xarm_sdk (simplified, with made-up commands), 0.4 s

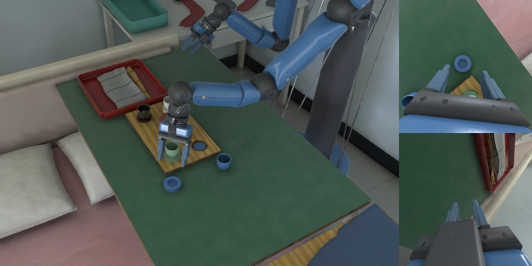R 502 -235 87, 67 0 -75, 75 0 67, 33. L 709 421 101, 21 31 -93, 83 -56 0, 71. Base. Camera 884 1376 1097, -20 -71 -67, -97 25 2
right.set_servo_cartesian([502.1, -235.4, 86.7, 138.2, -0.1, 90.2])
right.set_gripper_position(295)
left.set_servo_cartesian([709.1, 421.1, 101.3, -180.0, -21.8, 56.2])
left.set_gripper_position(638)
base.move(0.0, 0.0, 0.0)

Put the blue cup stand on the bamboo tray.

left.set_servo_cartesian([717.7, 443.1, 78.2, -180.3, -21.9, 58.7])
base.move(0.0, -0.1, 0.0)
